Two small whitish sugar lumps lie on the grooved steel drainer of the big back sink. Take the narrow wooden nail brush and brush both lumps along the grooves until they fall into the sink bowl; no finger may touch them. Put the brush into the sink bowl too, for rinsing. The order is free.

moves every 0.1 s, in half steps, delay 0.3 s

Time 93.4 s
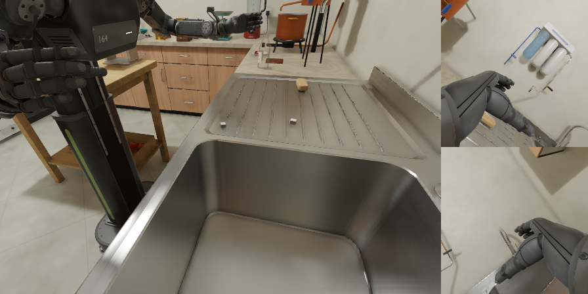C536 R463514315596502528527462411081t513490603i518589604m503590605r489590602l476588586e354550356 L529514473533494406409524467081t513510603i518411604m503411605r489410602l476412586e432524546

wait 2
Li501500500r500509501l500502501
Lm501500500r500536496l502520506
Li502500500m502500500r502554473l505545497
Lr502545457l506552473
Lr502521461l504534460
Lr501504480
Ll500500487
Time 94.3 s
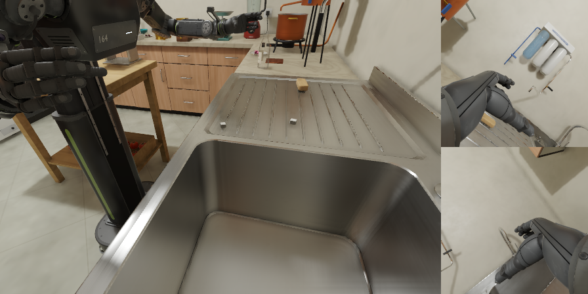C536 R463514315596502528527462412081t513490603i518589604m503590605r489590602l476588586e354550356 L529514473533494406409524467081t513510603i519411604m504411605r489445597l478433591e432524546

Lr500500498l501500498
L508504497504502501500r500499497l500500498
L520510495510504503500r500500498
L541522490519508506500r500500498
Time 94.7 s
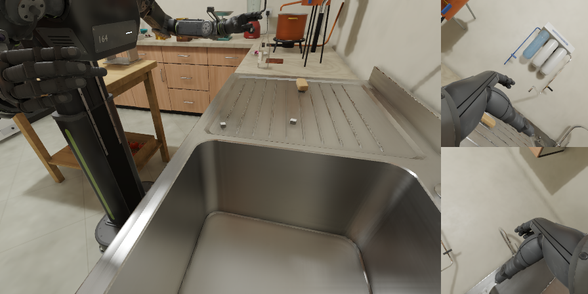C536 R463514315596502528527462412081t513490603i518589604m503590605r489590602l476588586e354550356 L529514473533494406409524467081t513511603i520411604m505411605r492467559l482468552e432524546

L563534486527512510500r500500499
R499500498 L573540485532514512500
L572540487534514511500
L567536491534512511500
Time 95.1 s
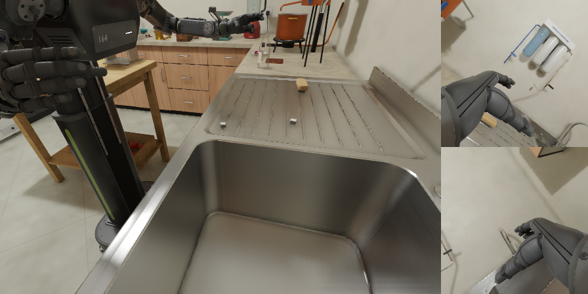C536 R463514315596502528527462412081t513490603i518589604m503590605r489590602l476588586e355550356 L531515473532497405408525468081t513511603i520411604m505411605r492467557l482468551e435520547

L562532495531510510500
L561532493529508509500
L561532491529508509500
L562532489529510509500
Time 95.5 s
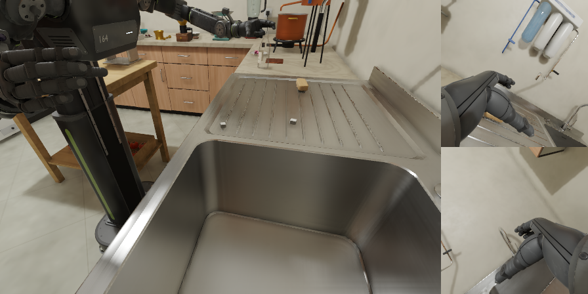C536 R464514315596502528527462411081t513490603i518589604m503590605r489590602l476588586e355550356 L542523469523516404405523481081t513511603i520411604m505411605r492467556l482468550e451506548

L566532488531512510500
L569534486534512511500
L575540484536514513500
L583546482541514513500
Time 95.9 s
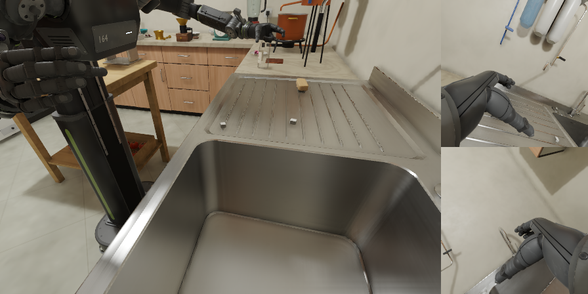C536 R463514315596502528527462412081t513490603i518589604m503590605r489590602l476588586e355550356 L551529468516530406403521490081t513511603i520411604m505411605r492467556l482468550e460504544

L589550481545516514500
L595550479548516515500
L595550479547516513500
L593548480545516514500
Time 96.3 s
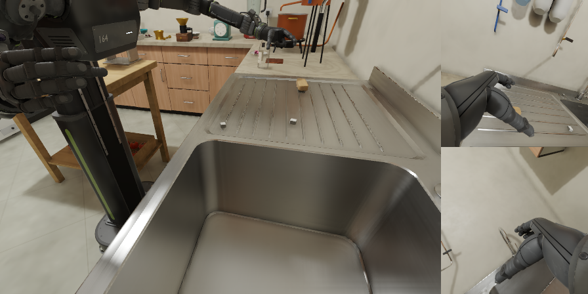C536 R463514315596502528527462411081t513490603i518589604m503590605r489590602l476588586e355550356 L563536466507547412401516501081t513511603i520411604m505411605r492467556l482468550e474499537

L578540481540514511500
L562532483532512508500
L542522485523508505500
hold
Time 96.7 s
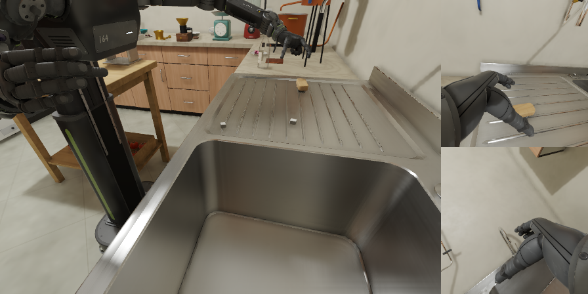C536 R464514315596502528527462411081t513490603i518589604m503590605r489590602l476588586e354550356 L577545463495566425401507513081t513511603i520411604m505411605r492467556l482468550e490494521

R496498501
hold
hold
hold
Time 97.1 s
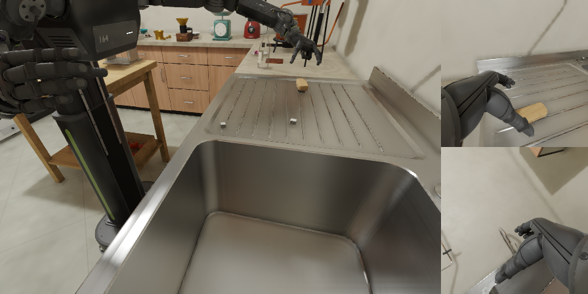C536 R464514315596502528527462411081t513490603i518589604m503590605r489590602l476588586e354549356 L586549461488576436402500519081t513511603i520411604m505411605r492467556l482468550e498495507

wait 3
L496498499
hold
L496496499
hold
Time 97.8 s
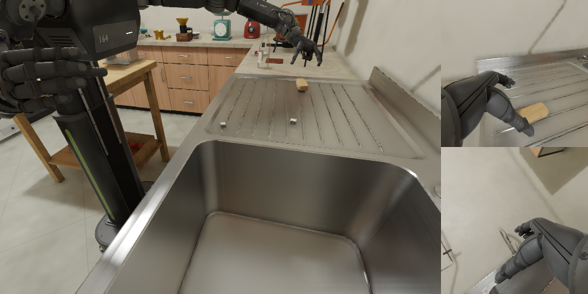C536 R463514315596502528527462411081t513490603i518589604m503590605r489590602l476588586e354549356 L586550461488577437402500519081t513511603i520411604m505411605r492467556l482468550e499496506

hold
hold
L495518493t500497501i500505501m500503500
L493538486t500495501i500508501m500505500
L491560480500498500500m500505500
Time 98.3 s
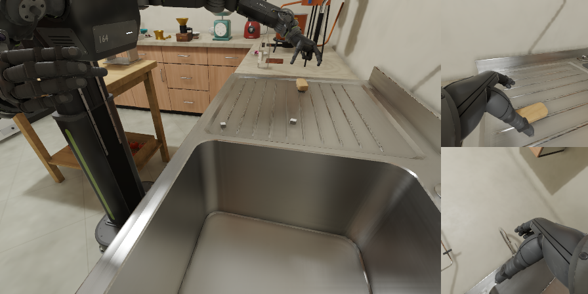C536 R463514315596502528527462412081t513490603i518589604m503590605r489590602l476588586e354550356 L586550461488577437402500519081t513511603i520411604m505411605r492467556l482468550e499495506

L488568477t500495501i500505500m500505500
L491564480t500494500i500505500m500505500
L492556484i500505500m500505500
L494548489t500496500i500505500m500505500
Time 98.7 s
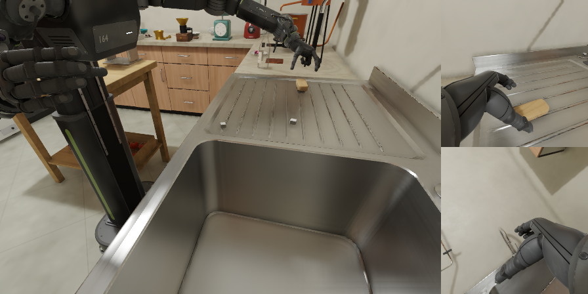C536 R463514315596502528527462412081t513490603i518589604m503590605r489590602l476588586e354550356 L585556459488577437402500519076t513506604i520419605m505415605r492467556l482468550e499498505

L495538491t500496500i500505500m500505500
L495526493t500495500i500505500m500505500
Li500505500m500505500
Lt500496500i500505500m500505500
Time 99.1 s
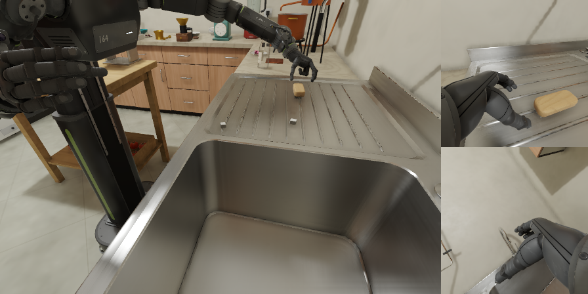C536 R463514315596502528527462411081t513490603i518589604m503590605r489590602l476588586e354550356 L584565457488577437402500519064t513500605i520425605m505421605r492467556l482468550e499504503

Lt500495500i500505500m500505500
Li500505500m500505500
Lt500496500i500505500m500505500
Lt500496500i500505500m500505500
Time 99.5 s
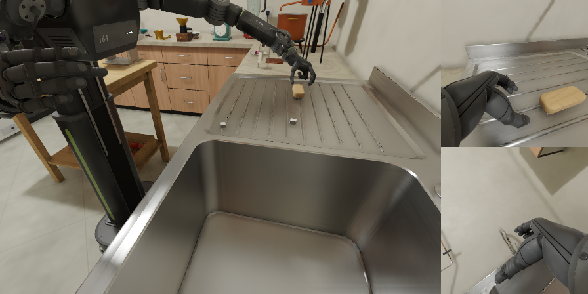C536 R463514315596502528527462411081t513490603i518589604m503590605r489590602l476588586e354549356 L584567456488577437402500518053t513495605i520431605m505428605r492467556l482468550e499506501

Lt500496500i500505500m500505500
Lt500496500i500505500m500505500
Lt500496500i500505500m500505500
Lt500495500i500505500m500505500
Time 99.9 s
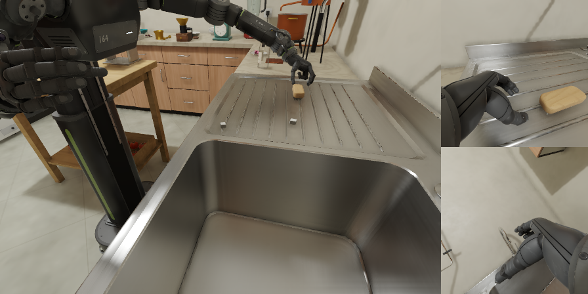C536 R463514315596502528527462411081t513490603i518589604m503590605r489590602l476588586e354549356 L584567456488577437402500518042t513490605i520437605m505434605r492467556l482468550e499506501

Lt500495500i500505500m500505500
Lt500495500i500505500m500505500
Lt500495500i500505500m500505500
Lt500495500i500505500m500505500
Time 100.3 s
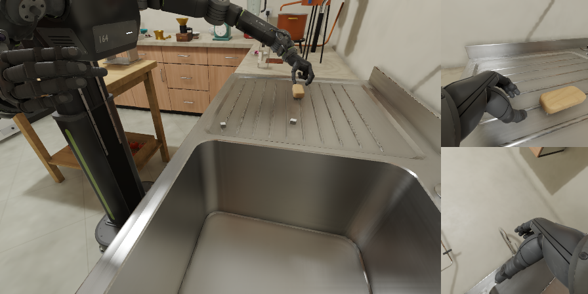C536 R463514315596502528527462411081t513490603i518589604m503590605r489590602l476588586e354549356 L584567456488577437402500518031t513485605i520443605m505440605r492467556l482468550e499506501

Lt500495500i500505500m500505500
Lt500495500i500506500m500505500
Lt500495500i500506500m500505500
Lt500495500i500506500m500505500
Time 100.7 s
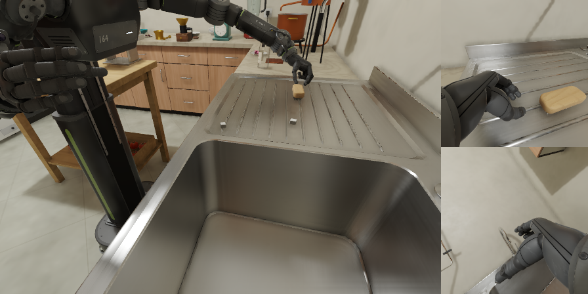C536 R463514315596502528527462411081t513490603i518589604m503590605r489590602l476588586e354549356 L584567456488577437402500518019t513479605i520449606m505446605r492467556l482468550e499506501

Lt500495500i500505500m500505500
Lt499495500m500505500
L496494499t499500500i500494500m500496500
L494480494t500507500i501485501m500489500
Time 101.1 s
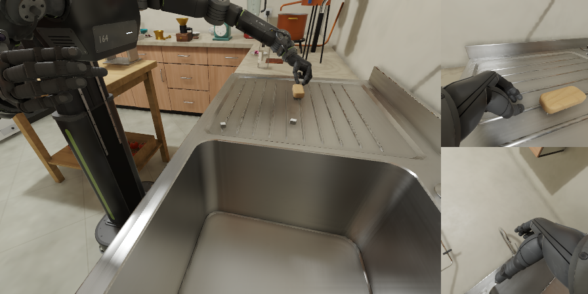C536 R463514315596502528527462411081t513490603i518589604m503590605r489590602l476588586e354549356 L584567456488577437402500518007t513474605i520456606m505452605r492467556l482468550e499506501

L489464487t500514500i501479500m500483500
L486450477t500517500i500477499m500482500
L480446467t500519500i499480499m500481500
L473456454500502500500t500515500i499485499m500485500
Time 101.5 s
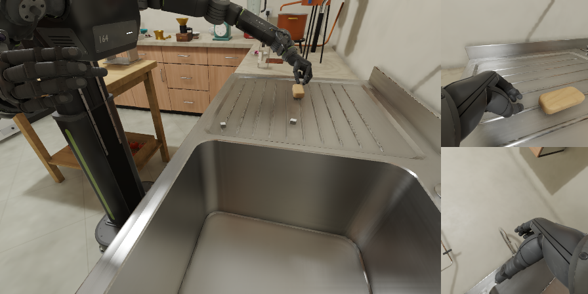C536 R463514315596502528527462411081t513490603i518589604m503590605r489590602l476588586e354550356 L584566455488577437402500518014t513475605i520450607m505447605r492467556l482468550e499506502

L467470444
L466488440500504500500
L467502442
L475518452500504500500
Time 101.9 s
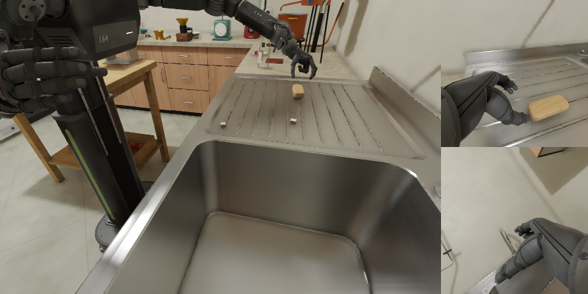C536 R463514315596502528527462412081t513490603i518589604m503590605r489590602l476588586e354549356 L582559451489577437402500518053t512493605i520428606m505428606r492467556l482468550e499498506

L480530462
L487538475
L490536484
L495524493
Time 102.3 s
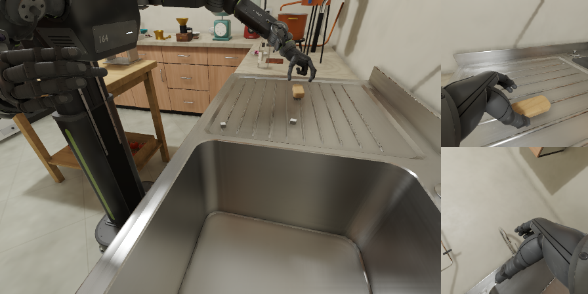C536 R463514315596502528527462411081t513490603i518589604m503590605r489590602l476588586e354550356 L576559442487577437402500520061t512498605i520424605m505424606r492467556l482468550e499495505

L497514497
L497504499
hold
hold
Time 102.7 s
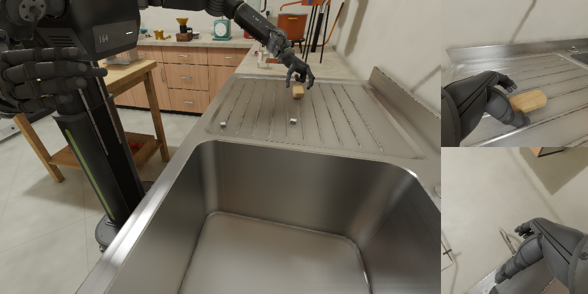C536 R463514315596502528527462411081t513490603i518589604m503590605r489590602l476588586e354550356 L575565439487577437402500521061t512498605i520424605m505424606r492467556l482468550e500498503

L498504501t500499500i500504500m500503500
L498508501t500497500i500505500m500505500
L498510501i500505500
L498508501t500497500i500505500m500505500
Lt500497500i500505500m500505500
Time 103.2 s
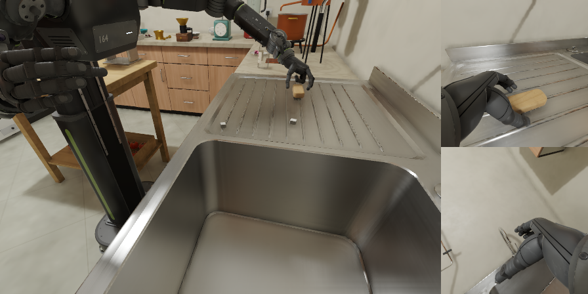C536 R463514315596502528527462411081t513490603i518589604m503590605r489590602l476588586e354549356 L575565439487577437402500521061t512498605i520424605m505424606r492467556l482468550e500499503

Li500505500m500505500
Lt500497500i500505500m500505500
L498500501t500497500i500505500m500506500
Lt500497500i500505500m500506500
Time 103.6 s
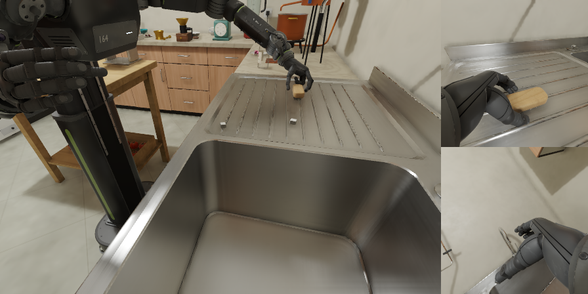C536 R463514315596502528527462411081t513490603i518589604m503590605r489590602l476588586e354550356 L575567439487577437402500521051t513494605i520431605m505431606r492467556l482468550e500500503

Lt500497500i500505500m500506500
Lt500496500i500505500m500506500
Lt500495500i500505500m500506500
Lt500495500i500505500m500506500
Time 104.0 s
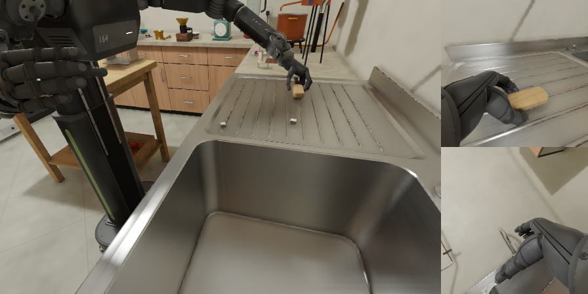C536 R463514315596502528527462411081t513490603i518589604m503590605r489590602l476588586e354550356 L575567439487577437402500521041t513491605i520437605m505437606r492467556l482468550e500501503

Lt500498499i500501500m500502499
Lt501480496i499508498m500508496r500500498l500499499
Lt503463488i498515494m499516492l501500498
Lt505454480i498522491m499522489r500500497l501500498
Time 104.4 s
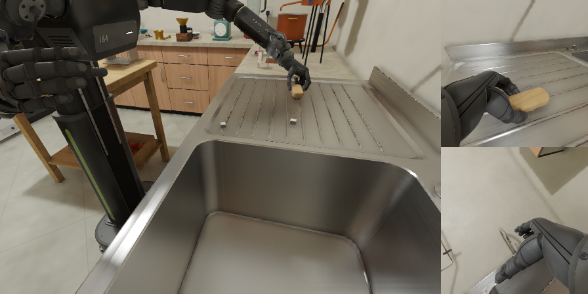C536 R463514315596502528527462411081t513490603i518589604m503590605r489590602l476588586e354550356 L575567439487577437402500521033t513489605i520442606m505443606r492467556l482468550e500501503

Ll501500498
Lt506455479i497523491m499524488r500500498l501500498
Lr500500498
L498494501r500500498l500500498
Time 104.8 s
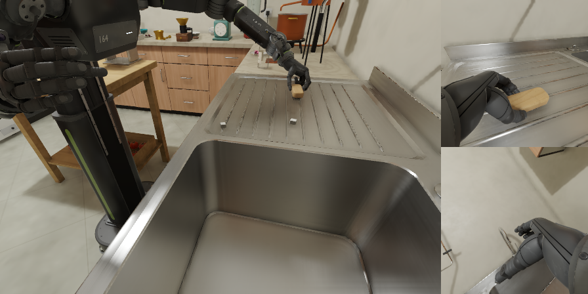C536 R463514315596502528527462411081t513490603i518589604m503590605r489590602l476588586e354550356 L575567439487577437402500521030t512486604i520443605m505443605r492467554l482467549e500501503

L496476499
L495456498500496500500r500500498l500500498
L485448488500484500500
L476452481498472501500t507455479r500500498l500499498
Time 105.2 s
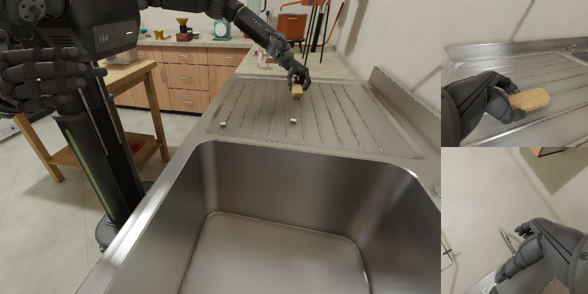C536 R463514315596502528527462411081t513490603i518589604m503590605r489590602l476588586e354550356 L575567439487577437402500521029t512485604i520443605m507443605r492467552l483467547e500501503

L467468473498460501500
L463482473500454500500
L461494473501450502500r500499499l500499499
L462498475503450501500
